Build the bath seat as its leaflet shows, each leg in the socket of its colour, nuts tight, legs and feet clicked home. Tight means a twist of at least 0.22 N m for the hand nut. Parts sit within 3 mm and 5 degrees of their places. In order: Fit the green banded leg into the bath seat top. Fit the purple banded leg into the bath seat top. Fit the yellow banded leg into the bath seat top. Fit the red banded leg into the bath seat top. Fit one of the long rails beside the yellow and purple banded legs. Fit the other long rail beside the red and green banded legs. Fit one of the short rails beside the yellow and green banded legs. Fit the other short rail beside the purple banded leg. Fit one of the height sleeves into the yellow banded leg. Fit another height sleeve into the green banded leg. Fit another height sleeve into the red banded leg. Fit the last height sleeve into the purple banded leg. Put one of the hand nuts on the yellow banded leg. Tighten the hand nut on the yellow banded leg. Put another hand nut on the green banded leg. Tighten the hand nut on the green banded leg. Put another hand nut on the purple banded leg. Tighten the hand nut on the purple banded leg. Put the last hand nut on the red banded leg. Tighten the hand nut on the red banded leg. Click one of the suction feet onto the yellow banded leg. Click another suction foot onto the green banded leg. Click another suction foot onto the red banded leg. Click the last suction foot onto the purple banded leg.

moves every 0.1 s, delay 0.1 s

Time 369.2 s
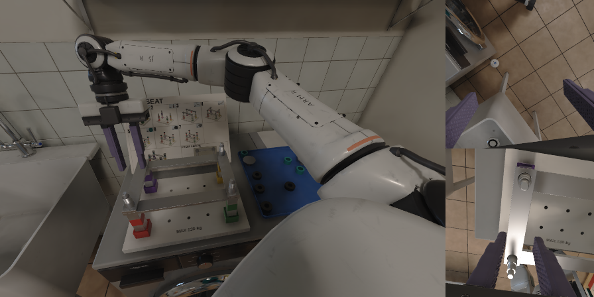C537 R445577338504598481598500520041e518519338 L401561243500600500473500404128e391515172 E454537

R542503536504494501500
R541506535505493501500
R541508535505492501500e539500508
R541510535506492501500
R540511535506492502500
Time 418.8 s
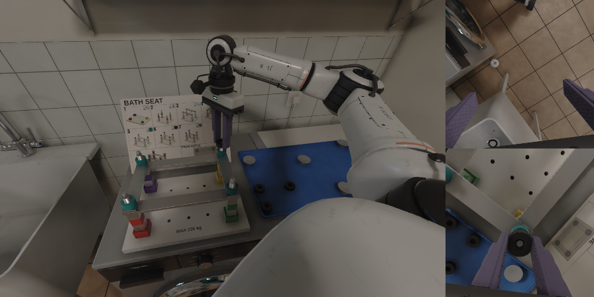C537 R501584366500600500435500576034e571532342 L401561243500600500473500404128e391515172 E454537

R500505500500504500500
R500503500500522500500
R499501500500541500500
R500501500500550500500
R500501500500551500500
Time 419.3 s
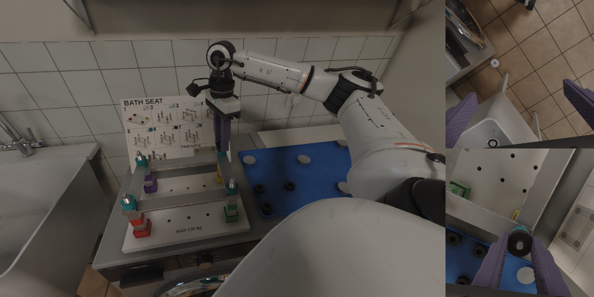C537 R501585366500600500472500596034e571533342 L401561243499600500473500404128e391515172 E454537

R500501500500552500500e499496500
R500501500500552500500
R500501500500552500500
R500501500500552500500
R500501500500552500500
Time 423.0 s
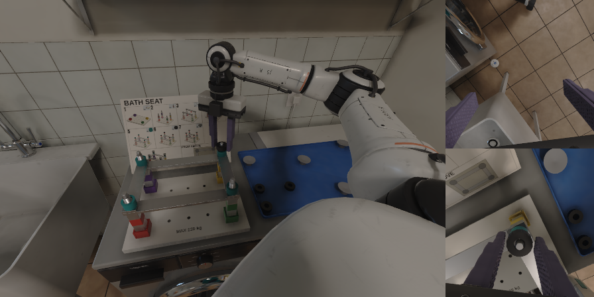C537 R501586366500600500597500476044e571533342 L401561243499600500473500404128e391515172 E454537

R500500500500448500500e499497500
R500500500500448500500
R499499500500448501500
R500500500500448500500
R500500500500448500500
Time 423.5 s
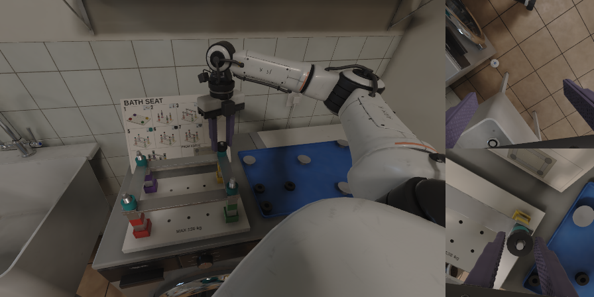C537 R501585366500600500574500567044e571532342 L401561243500600500473500404128e391515172 E454537

R500500500500449500500
R500500500500449500500
R500500500500448500500e502498499
R500500500500448500500
R500500500500448500500
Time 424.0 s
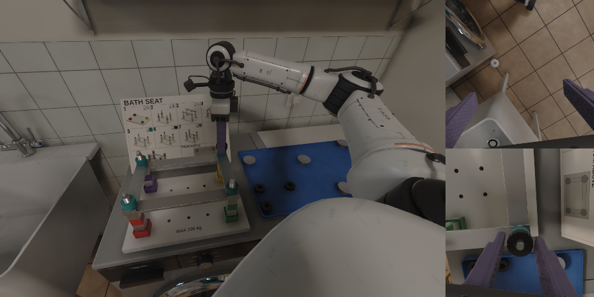C537 R501585366500600500485500599044e571532342 L401561243499600500473500404128e391515172 E454537

R500500500500448500500
R500500500500448500500
R500500500500449500500
R500500500500449500500
R500500500500448500500e500499500
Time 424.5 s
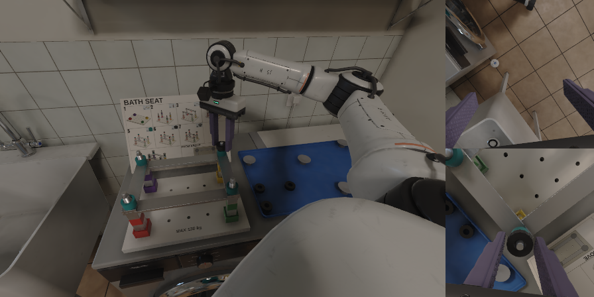C537 R501585366500600500410500543044e571533342 L401560243499600500473500404128e391515172 E454537

R500500500500448500500
R500500500500448500500
R500500500500448500500
R500500500500452500500
R500500500500470500500
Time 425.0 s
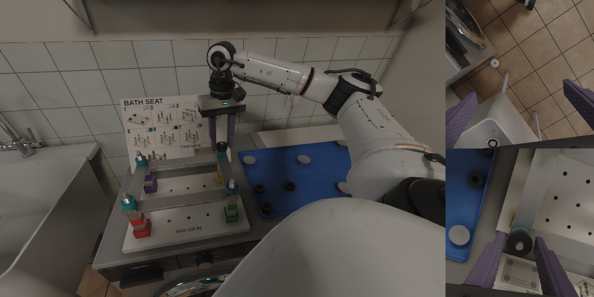C537 R501586366500600500414500449044e571534342 L401561243499600500473500404128e391515172 E454537

hold
hold
hold
R500500500500500500486
hold
hold
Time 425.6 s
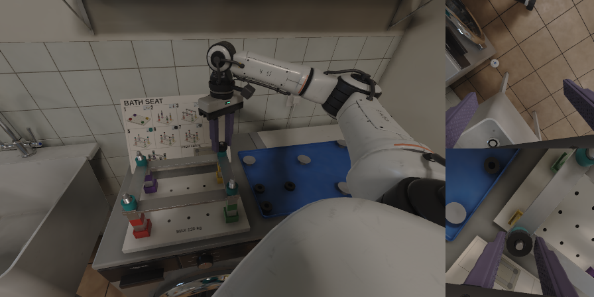C537 R501586366500600500424500435044e571534342 L401561243500600500473500404128e391515172 E454537

hold
hold
hold
R500500500500500500495e501493499
Re502488498
Re502487498
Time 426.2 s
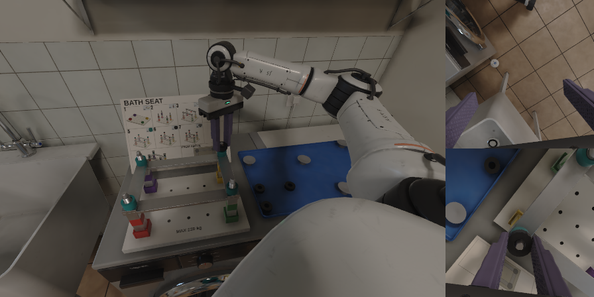C537 R501585366500600500424500435034e571531342 L401560243499600500473500404128e391515172 E454537

Re502488498
Re501488498
Re500488498
R499500500500503500500e500488498
R500500500500520500500e499492499
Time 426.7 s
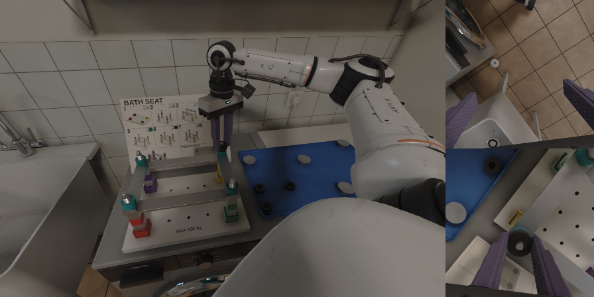C537 R501585366500600500424500435034e572525341 L401561243499600500473500404128e391515172 E454537

R500500500500541500500
R500500500500551500500
R500500500500553500500e499498500
R500500500500553499500
R500500500500553500500
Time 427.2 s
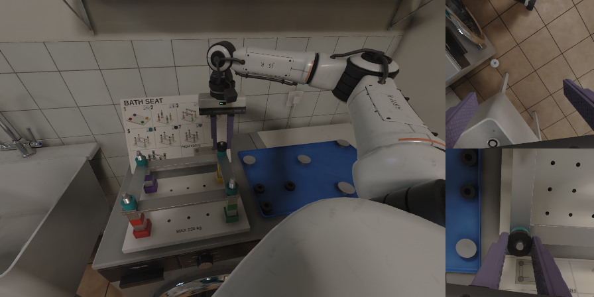C537 R501586366500600500401500510034e572524341 L401561243499600500473500404128e391515172 E454537

R500500500500553500500e500496499
R500500500500553500500
R500500500500553500500
R500500500500553500500
R500500500499553500500
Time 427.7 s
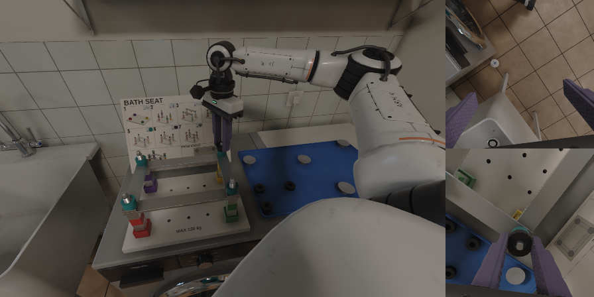C537 R501585366500600500465500593034e572523340 L401561243500600500473500404128e391515172 E454537

R500500500499553500500e500495499
R500500500500553500500
R500500499500553500500
R500500499499553500500
R500500500499553500500
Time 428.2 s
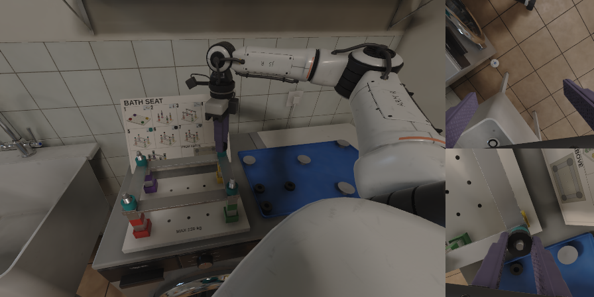C537 R501586366500600500551500586034e572522340 L401561243499600500473500404128e391515172 E454537

R500500499500553500500e499495499
R500500499500553500500
R500500499499553500500
R500500499499553500500
R500500499499553500500
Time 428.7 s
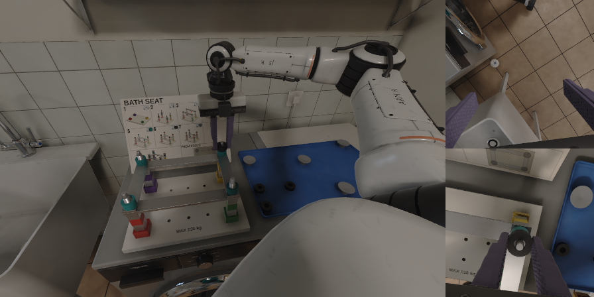C537 R501586366500600500600500503034e572521340 L401561243500600500473500404128e391515172 E454537

R500500499500553500500e500496499
R500500499500553500500
R500500500499553500500
R499500500499553500500
R499500499500551500500e499495499
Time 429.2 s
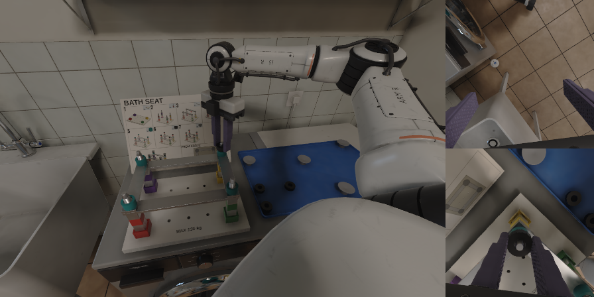C537 R501586366500600500556500417034e571520340 L401561243499600500473500404128e391515172 E454537

R500500499500537500500
R500500500500521500500
R500500500500514500500
R500500500500512500500
R499500500500512500500
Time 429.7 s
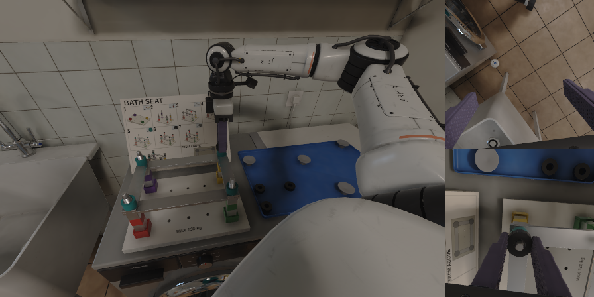C537 R501586366500600500506500400034e572518339 L401561243499600500473500404128e391515172 E454537

R499500500500512500500
R500500500500511500500
R498500498500511500500e498488497
R499500499500511500500e495472492
R499500500500507501500e496476492
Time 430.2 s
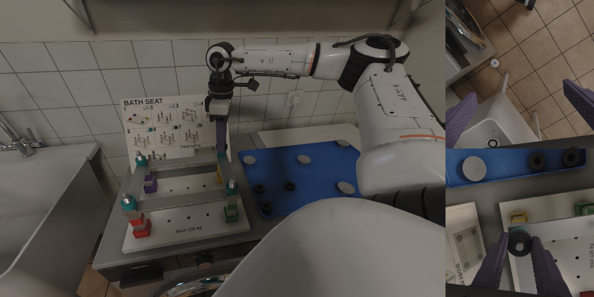C537 R501586366501600500484501401034e570513338 L401561243499600500473500404128e390515172 E454537

hold
hold
hold
R499500500500500500510
R499500500500500500509
